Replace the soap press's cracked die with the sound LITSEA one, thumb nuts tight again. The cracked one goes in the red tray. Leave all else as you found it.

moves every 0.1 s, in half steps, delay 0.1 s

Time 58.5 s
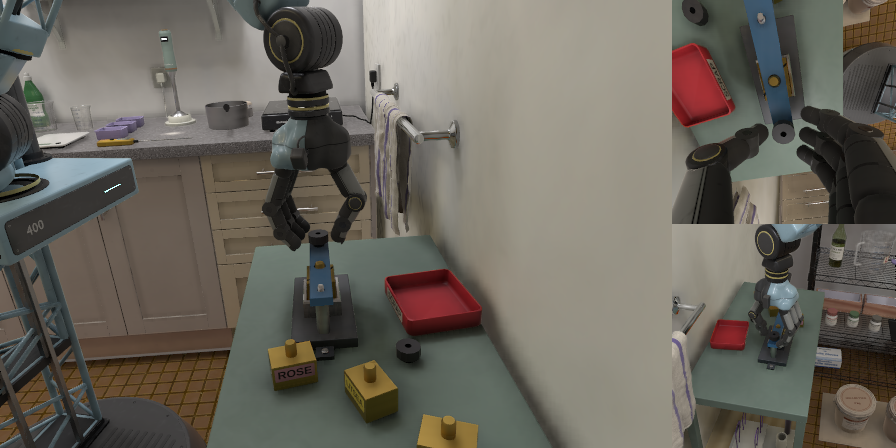C522 R489573423500600500402500521041t500467676i530530678m500531678r470530678e412427463

R501502502500504500500
hold
hold
R501500497500504500500t500503500i500497500m500498500r500498500
R502500499500510500500t500505500i500495500m500494500r500495500e506504513
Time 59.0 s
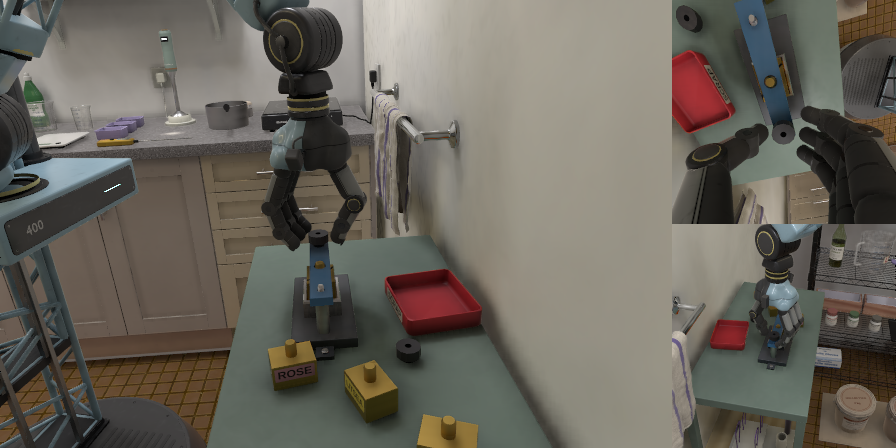C522 R489573423500600500403500525041t500467676i530530678m500531678r470530678e413428464

R502500499500514500500t500505500i500495500m500495500e508506521
R500500500500514500500t500505500i500495500m500496500r500495500
R500500500500514500500t500505500i500495500m500496500r500495500e507508522
R499500498500514500500t500505500m500496500
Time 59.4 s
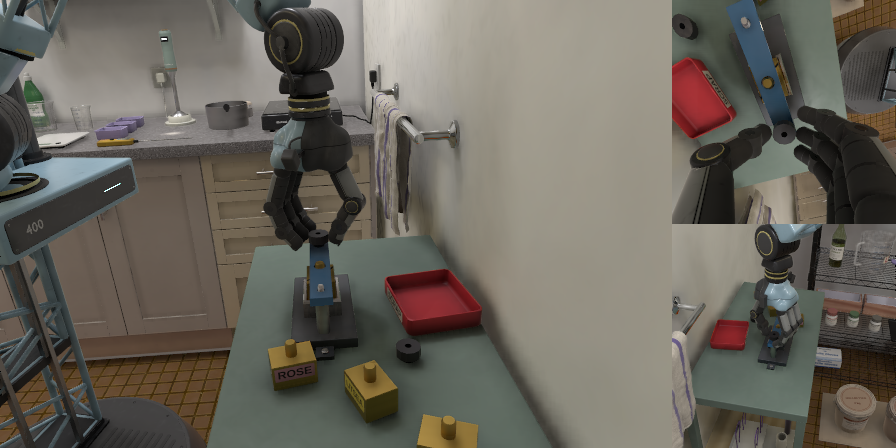C522 R490573423500600500406500534030t500472676i530524678m500526678r470525678e414429468

R501500502498514501500t500503499i500499500m500499500r500499500e507510526
R500500500500512500500t500509497i500497499m500495499r500497499e506510525
R500500500500496500500t500516494i500494498m500492498r500494498e506510525
R500500500500474500500t500514495m500492497r500495498e505506516
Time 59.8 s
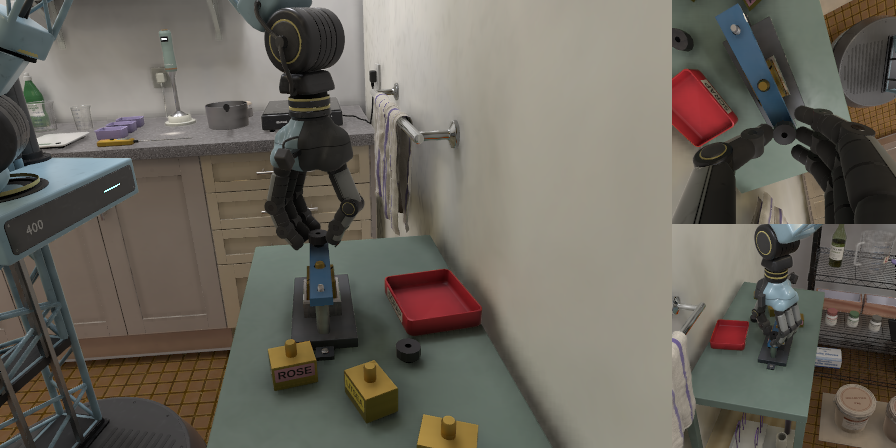C522 R490573423500600500409500542028t500474676i530522678m500525678r470522678e415430471

R498500501500442500500t500514495i500494498m500490497r500495498
R498498501500416500500t500511496i500498499r500498499
R497498499500400500500t500510497i500499500m500491498r500499500
R498498501500396500500t500509497i500501501r500501501
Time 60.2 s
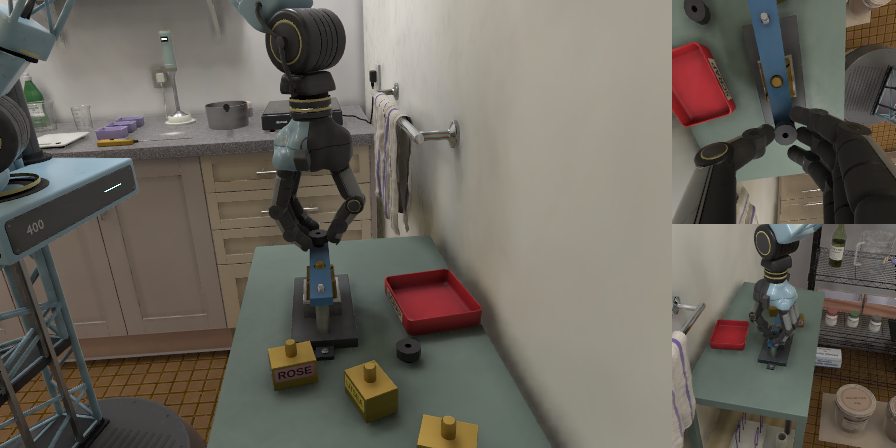C522 R490573423500600500400500508026t500476675i530515676m500526678r470516675e415430470

R497498502500394500500t500508498
R497498499500396500500
R497500499502396499500t500507498i500501500m500492498
R497500499502396499500t500507498m500493498r500501500
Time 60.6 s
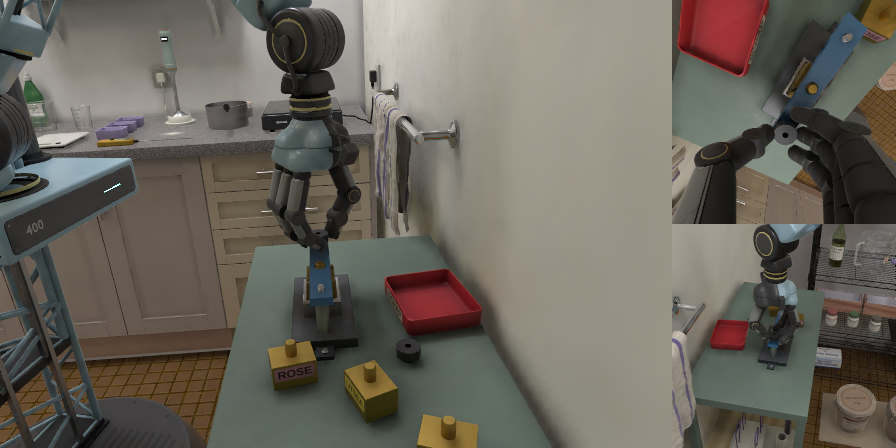C522 R490573423500600500425500434026t500476676i530516677m500526678r470517676e412427460

R497498499502396499500t500505499i500502501m500494499r500502501
R497500499500396500500
R499500498500396500500
R499500498500396500500t500504498i500501500m500495498r500501500
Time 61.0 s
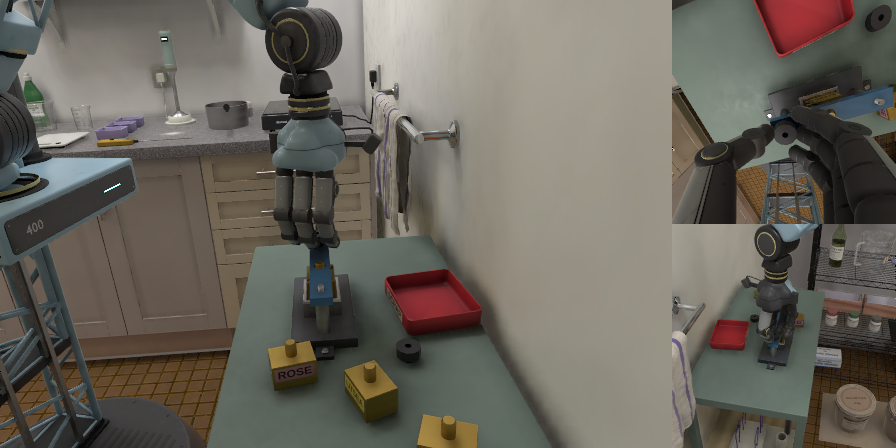C522 R490573423500600500479500402027t500476676i530518677m500526678r470519677e411426455

R499500498502398499500t500503499i500502500m500495499r500502500
R499500498502398499500t500502499m500496499
R499500498500398500500t500503499i500501500m500494499r500501500
R500500500500398500500t500506498i500499500m500494498r500499500
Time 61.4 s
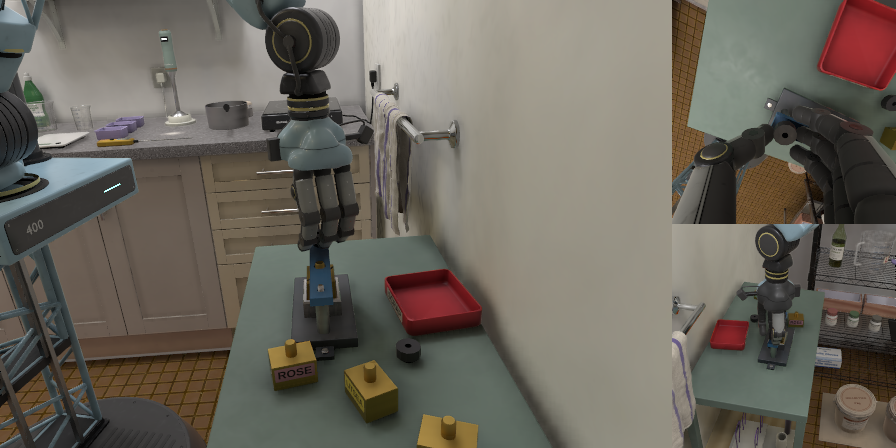C522 R489573423500600500549500413027t500475676i530519677m500526678r470520677e409424447

R500500500500400500500t500508497i500498499m500493498r500498499
R499500498501402502500
R499500498501402502500i500498499
R500500500500402500500t500508498m500492498r500499500
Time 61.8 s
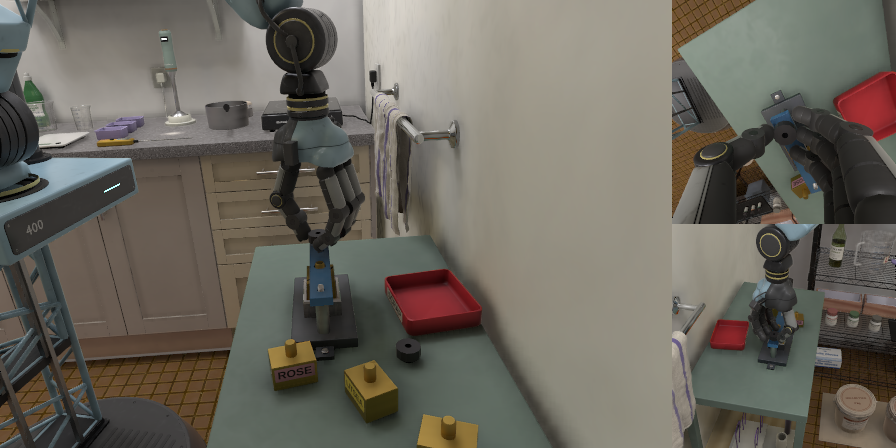C522 R489573423500600500594500465026t500476675i530518677m500525678r470519677e407424441

R500498500502402499500t500509498i500498500m500491498r500498500
R500500500500402500500t500509497
R502500499501400502500
R502500499500400500500t500507498m500492498
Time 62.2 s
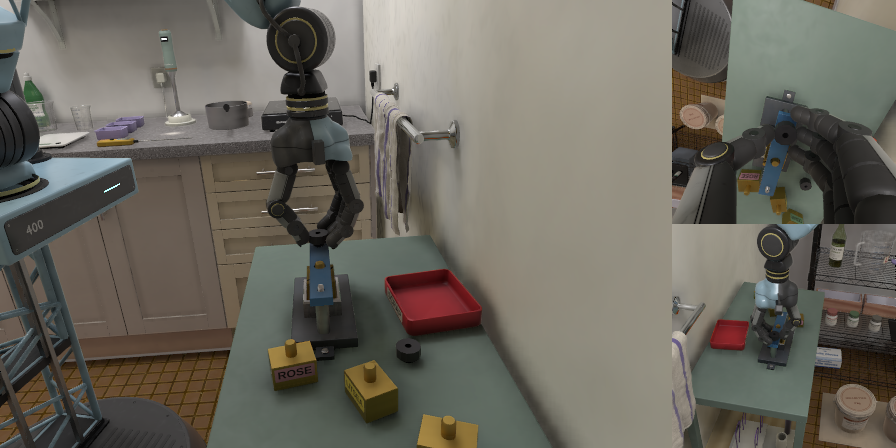C522 R489573422500600500595500533026t500476676i530517677m500526678r470518676e406424435

R502500499500398500500t500506498i500501500m500493498r500501500
R500500500500398500500t500505499i500502501r500502501
R501500502501398502500t500504499m500494499
R500500500501398502500t500504499r500502501
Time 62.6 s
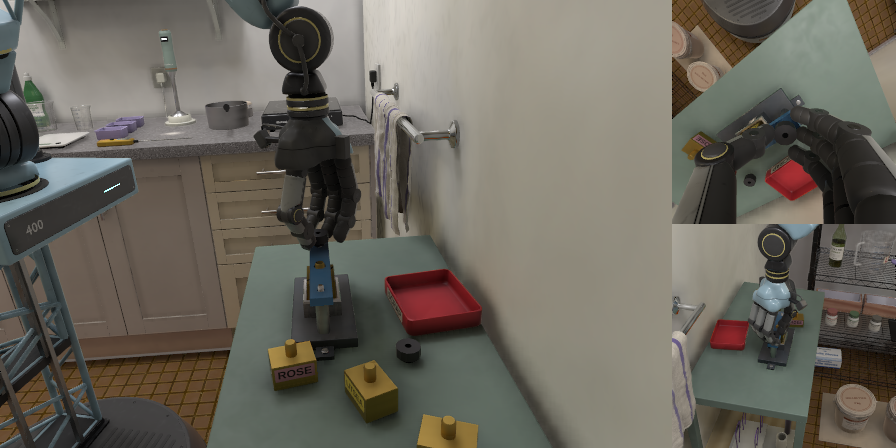C522 R489573422500600500542500591027t500476676i530517677m500526678r470518677e405425426

R500500500500396500500t500503499i500501500
R500500500500396500500i500502500m500495498
R500500500500398500500t500502499r500501500
R500500500500400500500
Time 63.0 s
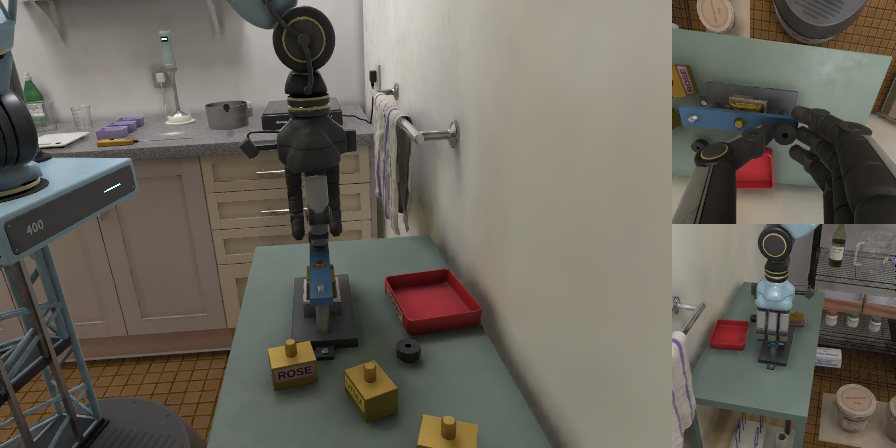C522 R490573422500600500480500598027t500475676i530518677m500525679r470519677e404426421

R500500500500400500500t500505499i500499500m500494499
R500498500500416500500t500507498m500493498r500499499
R500496500501436502500t500508497i500498499r500498499
R498496501500464500500t500507498m500492498e494506475
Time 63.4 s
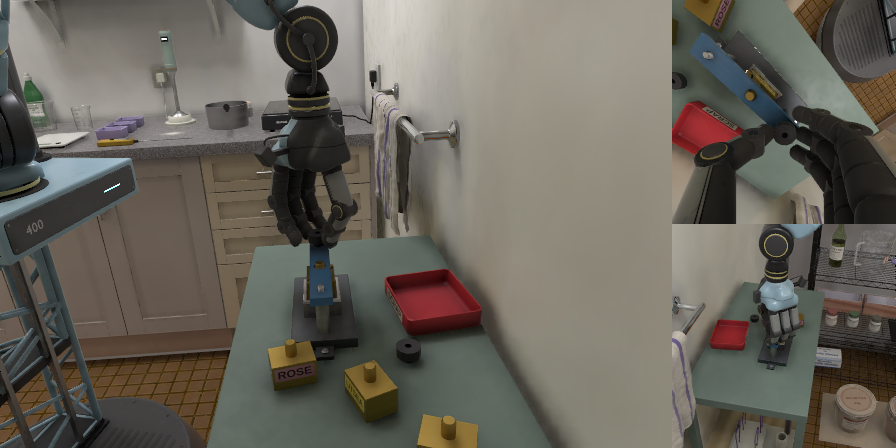C522 R490573422500600499420501560027t500475676i530519677m500525678r470519677e402428412

R500496500502484499500t500506498i500499500r500499500
hold
R500498500
Rt500505499
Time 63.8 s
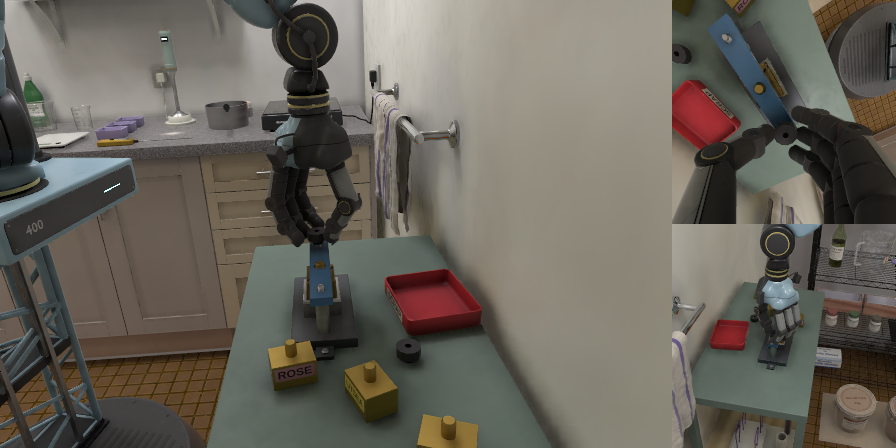C522 R490572422500600500414500551026t500476676i530518677m500526679r470518677e402429410

Rm500493498r500501500
Rt500504499i500501500
Rr500501501
Rt500503499m500494498
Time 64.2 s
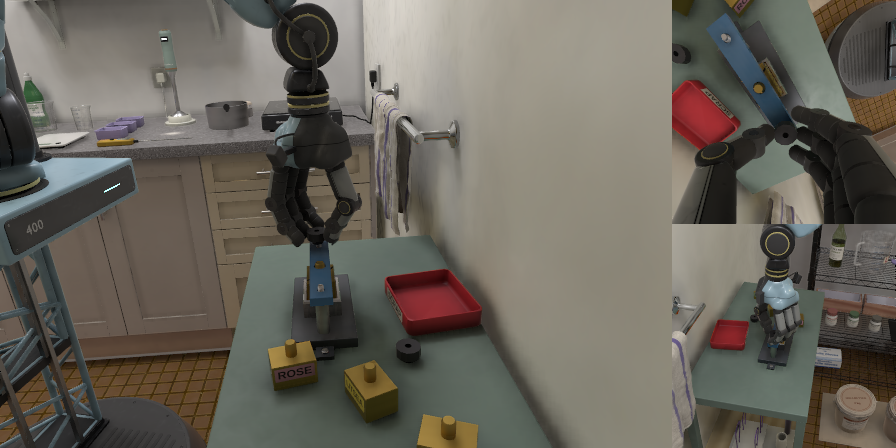C522 R490572422500600500414500551027t500476676i530518677m500526679r470519677e401429410

hold
hold
R499492503500508500500m500493498
R494486506500522500500
R486486516498552501500
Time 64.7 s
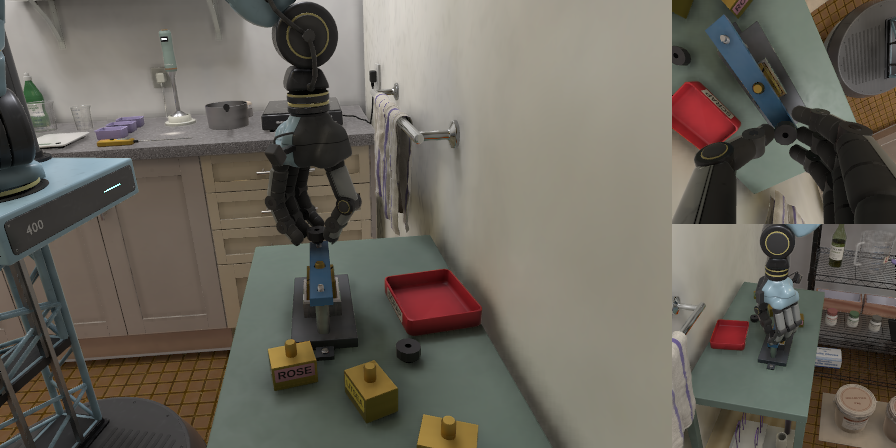C522 R490571422500600500416500554027t500475676i530518677m500526678r470519678e401428410

R478494526498580501500
R475500532500594500500
R474500530500594500500
R475498528500594500500
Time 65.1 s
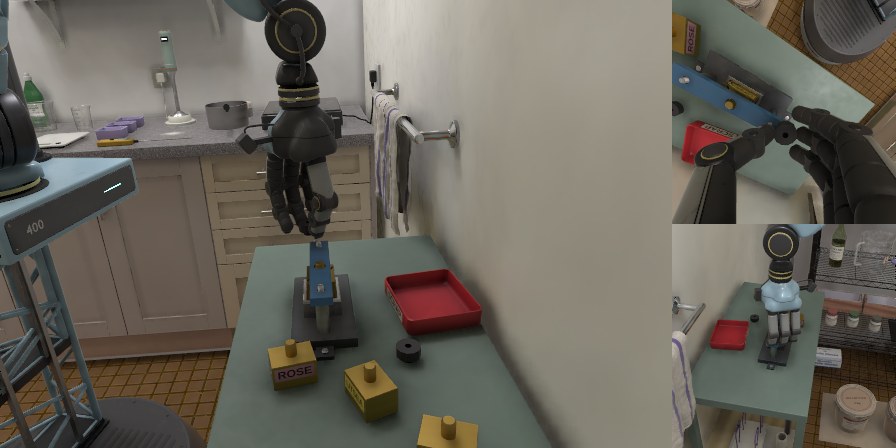C522 R485570428500600500456500590027t500475676i530518677m500526678r470519678e399425419

R474500530500594500500
R474500530500594500500
R474500530501592502500
R478498528501592502500
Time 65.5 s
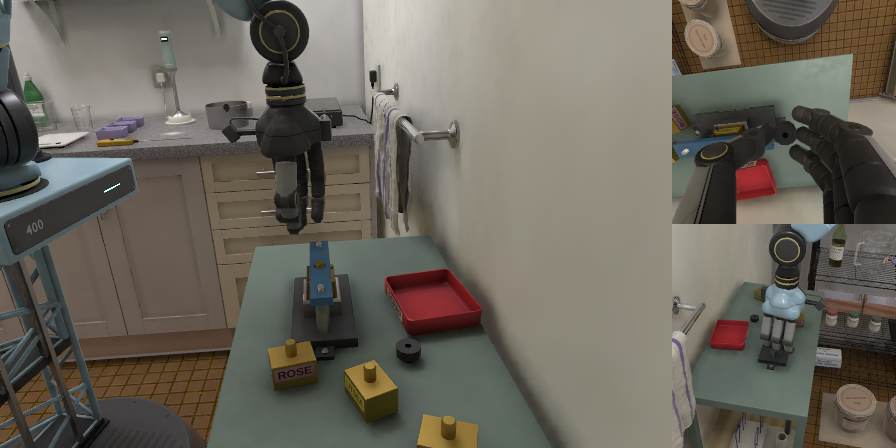C522 R480570434500600500520500598027t500475676i530519677m500526678r470519678e397421429

R476502529500590500500
R476504529500590500500
R476514529500590500500
R480538529500588500500
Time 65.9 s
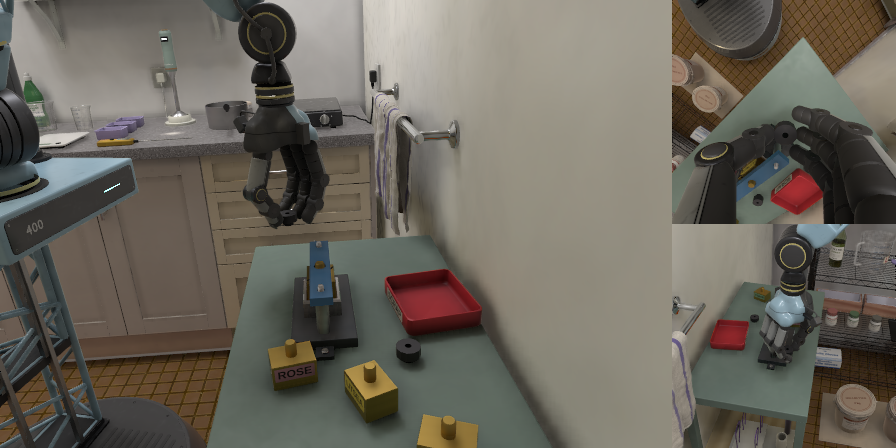C522 R475571440500600500574500567027t500475676i530519677m500526678r470519678e395419437

R480564529500586500500
R481582526501576502500
R484594520501558502500
R490582511500538500500
